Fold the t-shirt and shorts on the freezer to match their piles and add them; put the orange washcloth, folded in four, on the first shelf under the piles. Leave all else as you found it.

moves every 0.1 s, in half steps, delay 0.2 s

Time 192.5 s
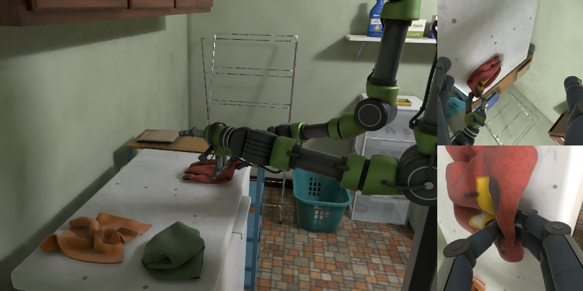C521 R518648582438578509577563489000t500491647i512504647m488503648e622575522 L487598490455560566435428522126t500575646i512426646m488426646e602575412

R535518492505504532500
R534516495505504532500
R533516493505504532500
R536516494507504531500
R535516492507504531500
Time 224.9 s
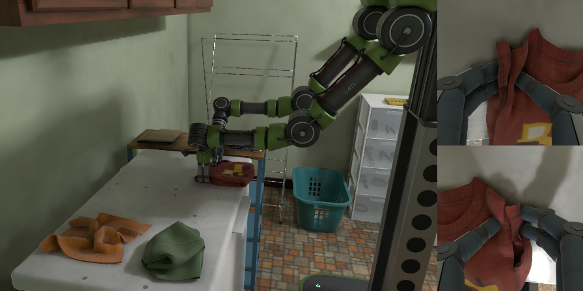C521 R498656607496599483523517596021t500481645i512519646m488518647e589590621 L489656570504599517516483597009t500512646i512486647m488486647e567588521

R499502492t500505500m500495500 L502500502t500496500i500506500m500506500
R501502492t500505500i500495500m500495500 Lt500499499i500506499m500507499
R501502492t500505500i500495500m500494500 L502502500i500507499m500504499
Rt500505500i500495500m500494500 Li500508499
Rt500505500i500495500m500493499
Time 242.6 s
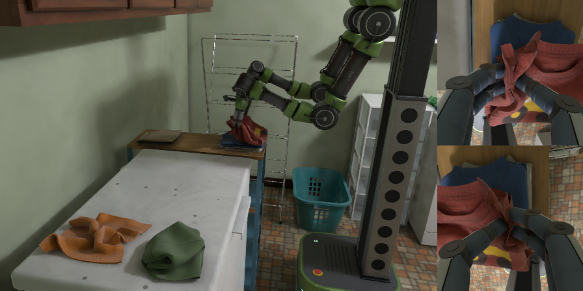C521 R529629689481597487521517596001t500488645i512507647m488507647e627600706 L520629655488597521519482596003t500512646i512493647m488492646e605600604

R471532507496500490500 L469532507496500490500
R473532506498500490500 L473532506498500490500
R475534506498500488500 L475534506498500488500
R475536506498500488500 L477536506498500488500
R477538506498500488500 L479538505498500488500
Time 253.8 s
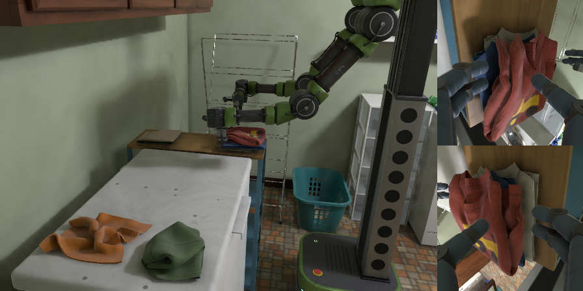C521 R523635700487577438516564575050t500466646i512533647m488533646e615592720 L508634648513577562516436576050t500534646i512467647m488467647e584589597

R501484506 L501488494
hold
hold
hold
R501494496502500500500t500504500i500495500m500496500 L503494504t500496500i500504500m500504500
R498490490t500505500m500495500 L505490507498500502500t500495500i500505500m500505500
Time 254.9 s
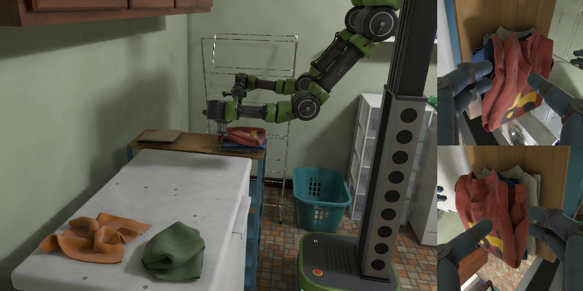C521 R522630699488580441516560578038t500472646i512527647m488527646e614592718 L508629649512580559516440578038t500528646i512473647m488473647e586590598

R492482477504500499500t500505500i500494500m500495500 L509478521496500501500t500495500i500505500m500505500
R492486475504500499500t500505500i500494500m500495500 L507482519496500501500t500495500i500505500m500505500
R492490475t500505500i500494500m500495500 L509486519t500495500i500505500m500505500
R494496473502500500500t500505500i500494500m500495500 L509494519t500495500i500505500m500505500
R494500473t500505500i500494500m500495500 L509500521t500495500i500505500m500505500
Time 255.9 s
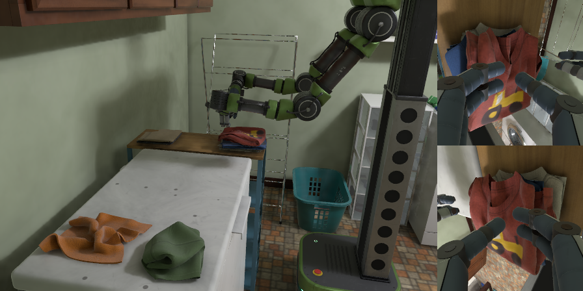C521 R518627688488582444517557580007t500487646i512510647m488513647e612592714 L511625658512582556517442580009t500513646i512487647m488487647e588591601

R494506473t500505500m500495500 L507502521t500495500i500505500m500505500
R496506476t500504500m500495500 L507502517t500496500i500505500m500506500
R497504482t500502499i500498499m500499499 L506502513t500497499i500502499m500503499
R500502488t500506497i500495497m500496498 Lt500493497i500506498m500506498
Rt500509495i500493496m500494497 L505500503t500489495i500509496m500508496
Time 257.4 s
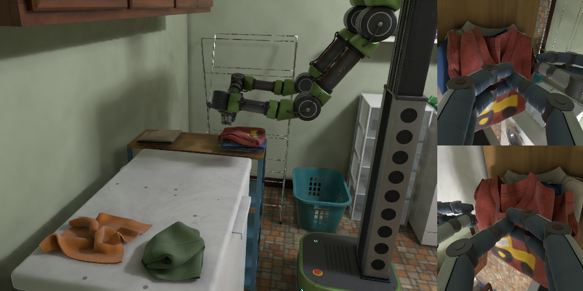C521 R516629681488582444517557580000t500496645i512504647m488505646e611591712 L512627663512582556517442580000t500504645i512496646m488496646e589592603

hold
R502500500 L502500500
R502504500 L502504500
R502510500 L502510500
R502516500 L502514500
R502520500 L502518500
R502522500 L502518500
R502522500 L502520500
R504522499 L502518500
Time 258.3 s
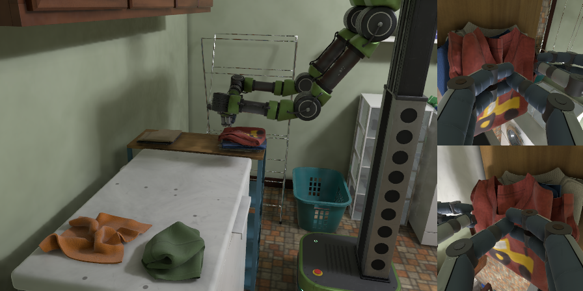C521 R516633681488582444517557580000t500496645i512504647m488505646e611591712 L512630663512582556517442580000t500504645i512496646m488496646e589592603

R502522500 L504520499
R502522500 L504518499
R502522500 L504520499
R504522499 L502520500
R504520501i500495499 L502518500
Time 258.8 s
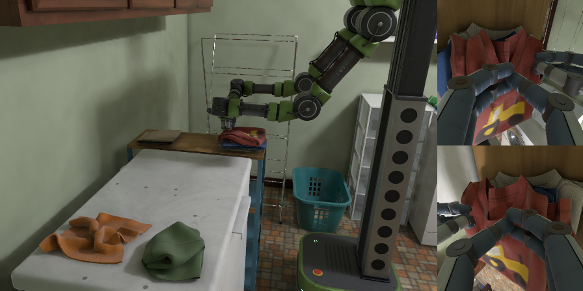C521 R516638681488582444517557580000t500496645i512504647m488505646e610591712 L512634663512582556517442580000t500504645i512496646m488496646e588592603

R503518504t500507497i500492497m500495498 L502516500t500497499i500502499m500502499
R504514510t500511494i500488495m500492496 L501514496t500492497i500506498m500506498
R504510513 L501512494t500488495i500509496m500509496
R507508519t500510495m500493497 L500512490
R507506521 L500510490t500489495i500509496m500509496
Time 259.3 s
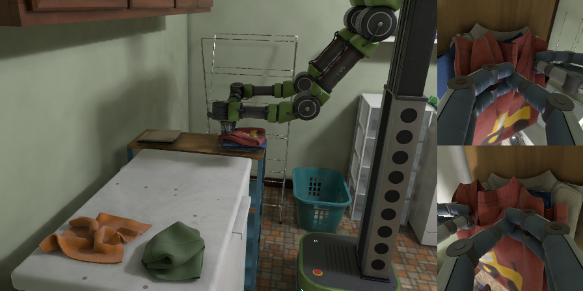C521 R516642682488582444517557580000t500497644i512502646m488504645e610590712 L512639662512582556517442580000t500503644i512496646m488496646e588591603

R507506521 L500510488
R507506521 L500510490
R507506519 L500510490498500500500
R505504515 L501506494m500509496
R504502510 L501504496
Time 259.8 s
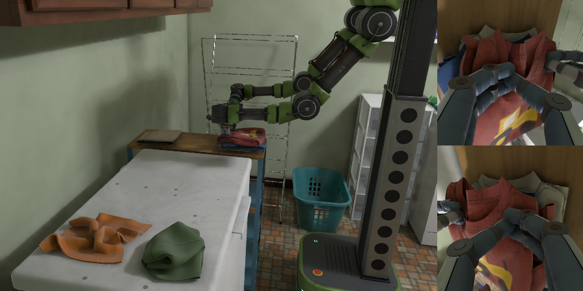C521 R517644686488582444517557580000t500497644i512502646m488503645e610590714 L512641660512582556517442580000t500502644i512496646m488497646e587591602

R503500504 Li500509496
hold
hold
hold
hold
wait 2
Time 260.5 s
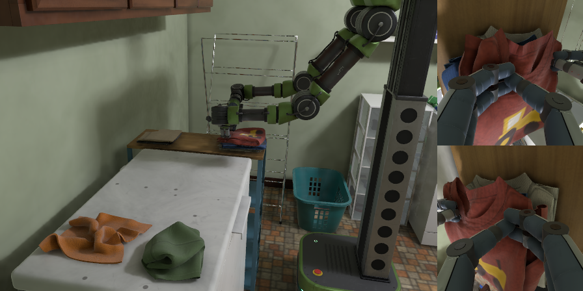C521 R518645688488582444517557580000t500497644i512501646m488503645e610590715 L512642659512582556517443580000t500502644i512497646m488497646e587591602

R502490500 L502490500
R502480500 L504480497
R504466499 L504466497
R504456499 L504456497
R506450501 L504450497
R509448503498498500500 L506450497502500500500
R515452504 L513456492
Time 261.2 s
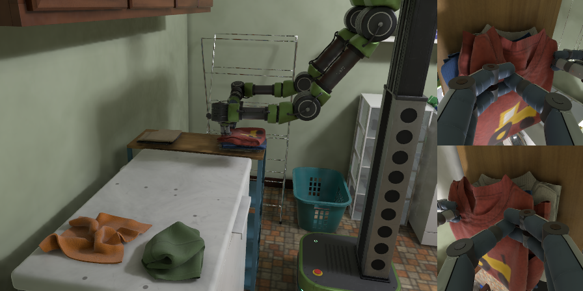C521 R518639688488582444517557580000t500497644i512501646m488503645e611591714 L512636659512582556517443580000t500502644i512497646m488497646e588592602

R523454504 L518462489
R529456505500500500500t500503499i500498498m500499500 L524466486t500500499i500502499m500502499
R531456505t500499501i500501500m500502501 L526468486t500502500i500501500m500500501
R527462506t500499500 L522472486t500502500i500499500m500499500
R519472505 L518480489i500501500m500501500
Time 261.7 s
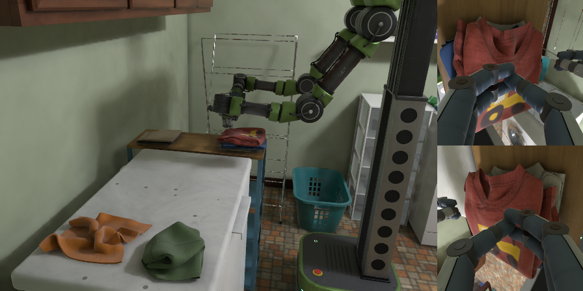C521 R521629689489582444516557580000t500497644i512502646m488504646e616594714 L515628657512582556517442580000t500503645i512496646m488496646e592594601

R512484502i500499499 L509486494t500499499m500501499
Rt500501499m500499499 Lt500498499i500502499m500502499
hold
Rm500499500 Li500502499
R502498500t500501500 Lm500502499
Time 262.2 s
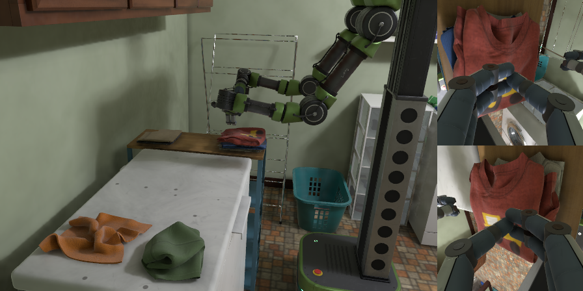C521 R524625690489582444516557580000t500495644i512503646m488505646e618595714 L517624656512582556517442580000t500504644i512496646m488496646e594595600

hold
hold
Lt500497499
hold
hold
hold
Lt500499500
Lm500501500
hold
Li500501500
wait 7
R498492502506502499500t500499500i500500499m500501500 L498492498494498501500t500501500i500500499m500500499
R493484507512504498500t500489501i500511501m500510501 L491484495488496502500t500511502i500490501m500490501
R486472512521506495500t500476502i500520501m500519501 L483474493478494504500t500522502i500481501m500481501
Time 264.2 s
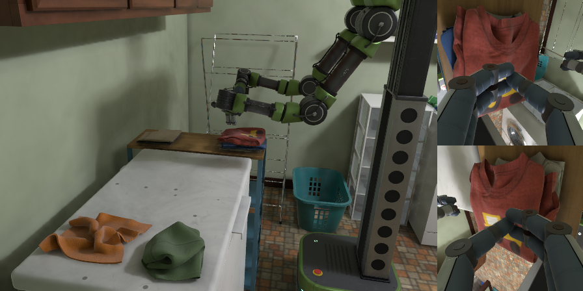C521 R524624690489583445517556581000t500495644i512504646m488505646e618595714 L517624655511583555516444581000t500505645i512496646m488496646e594595600

R481466517527508492500t500473501i500532501m500531500 L476466490472492504500t500531500i500469500m500469500
R479462520531510491500t500474500i500526500m500526500 L472462488468490505500t500525499
R477460522531510491500t500485499 L470460489466490505500t500516499i500482499m500482499
R477460522533510491500i500508499 L472460488466490505500
R477460520533508491500 L472460488466492503500
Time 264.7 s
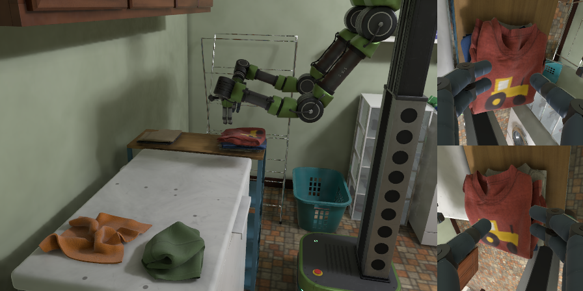C521 R519617694491593464525537589057t500462646i512536647m488536647e613592713 L511617653506593537512463592056t500538646i512464647m488464647e590592602

R479460520533508491500t500499500 L472462488466492503500
R479460520533510491500 L470460491466492503500
R477460520533510491500 L470460491466490505500
R479462520531510491500 L472462490466490505500
R481466517527508492500 L478468489472492504500
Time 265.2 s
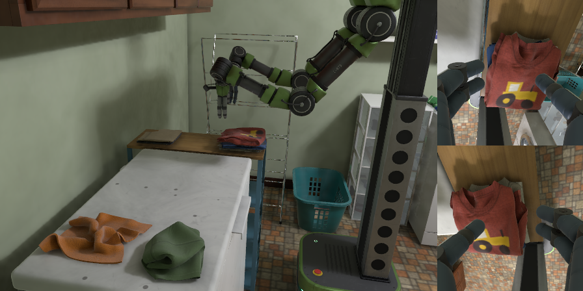C521 R514609700496599488534512593060t500461645i512538646m488538647e604586712 L504609650502599512506488599060t500539646i512462647m488462647e582586607

R488474514521506495500 L483474493478494504500
R493484507 L491484495
L498492498494498501500
hold
L502498500
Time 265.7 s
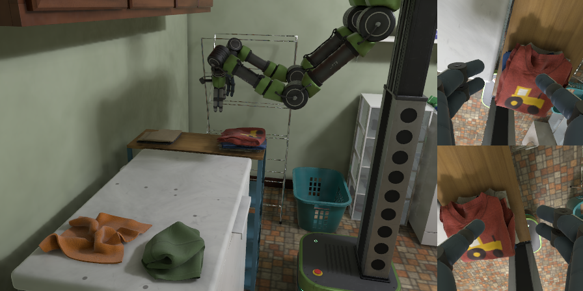C521 R511605702499600500537500593060t500461645i512538646m488538647e599581710 L501605648500600500503500600060t500539646i512462647m488462647e578582611

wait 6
R504500501
hold
hold
R502498500
hold
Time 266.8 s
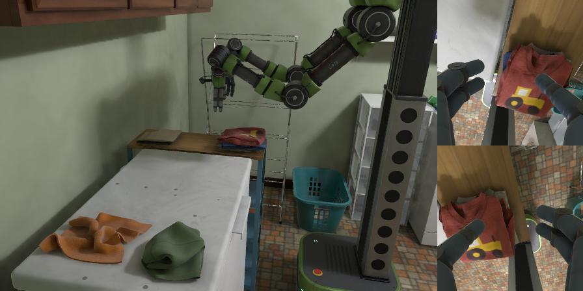C521 R512605702499600500537500593060t500461645i512538646m488538647e599582710 L500605648500600500503500600060t500539646i512462647m488462647e578582611

hold
B500502500
B501507500
B501513500
B501519500
B502524500
B503529500
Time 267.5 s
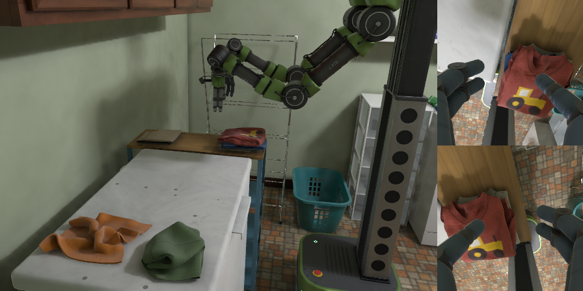C521 R510605699499600499537501593060t500461645i512538646m488538647e597582705 L499605645500600500503500600060t500539646i512462647m488462647e577582606

B503533500
B503538500
B503542501
B503547501
B504551501
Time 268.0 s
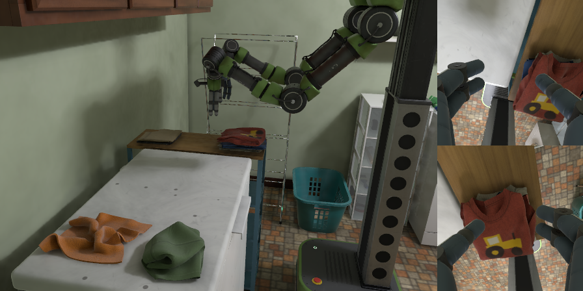C521 R506605683499600500537501593060t500461645i512538646m488538647e592582688 L495605629500600500503500600060t500539646i512462647m488462647e572582589

B505555500
B505558500
B505562500
B505565501
B505568501
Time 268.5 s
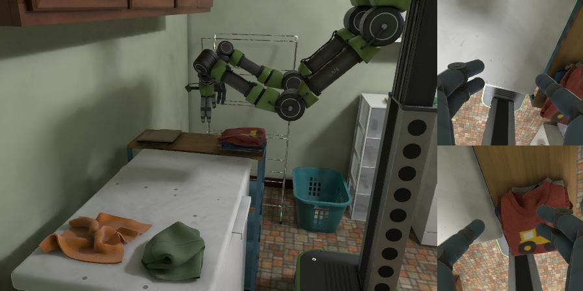C521 R497605653499600500537501593060t500461645i512538646m488538647e584582660 L486605599500600500503500600060t500539646i512462647m488462647e563582561

B505570501
B506571500
B506573500
B506574500
B506575501
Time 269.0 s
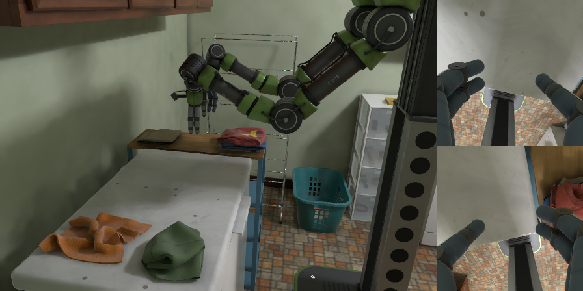C521 R488605621499600500536500593060t500461645i512538646m488538647e573582625 L477605567500600500502500600060t500539646i512462647m488462647e553582526

B506575501
B506575501
B506575500
B506574500
B506573500
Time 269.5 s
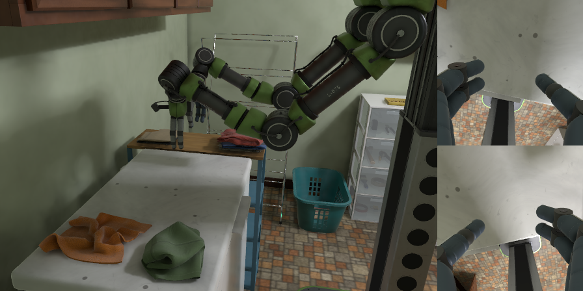C521 R475605579499600500536500593060t500461645i512538646m488538647e562582587 L464605525500600500502500600060t500539646i512462647m488462647e542582488

B505571501
B505570501
B505567501
B506565500
B505561500
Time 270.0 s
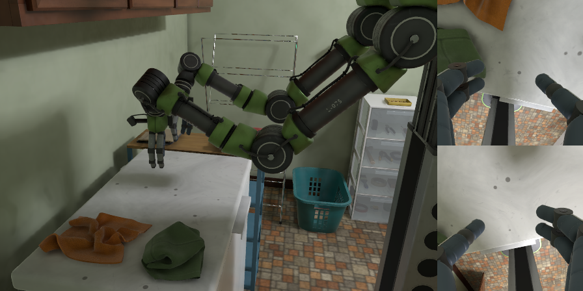C521 R465605543499600500536500593060t500461645i512538646m488538647e552582552 L454605489500600500502500600060t500539646i512462647m488462647e532582452

B505558500
B504554501
R505498503500500500500 B504551501
R504498501 B504547500
B504542500
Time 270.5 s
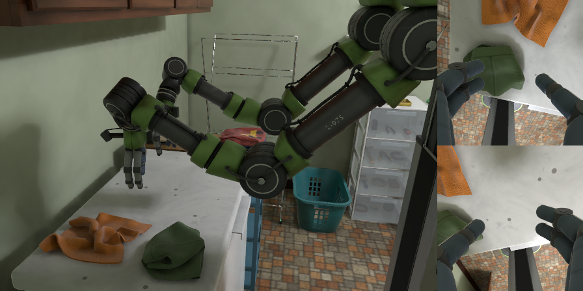C521 R457605517499600500536500593060t500461645i512538646m488538647e543582523 L446605463500600500502500600060t500539646i512462647m488462647e524582424

B503538500
B502533501
B502528500
B502522500
B501517500
